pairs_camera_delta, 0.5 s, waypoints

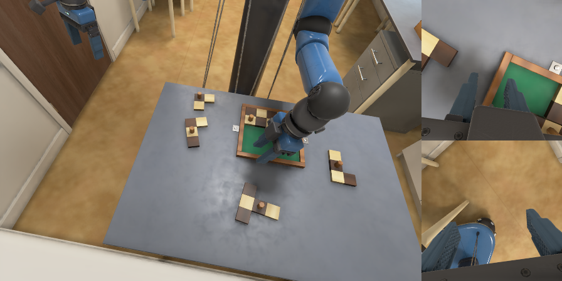R -392 -297 673, -18 59 79, -81 -55 23, 94. L 141 31 592, -42 49 77, -7 -86 51, 40. Base. Camera 580, 6 -51 -86

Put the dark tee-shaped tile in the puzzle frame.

L: position x=+5 y=+103 z=-59 rotation rx=+2.7 ry=-17.4 rz=-30.3 | base forward=+0 left=+0 turn_left=+0.0
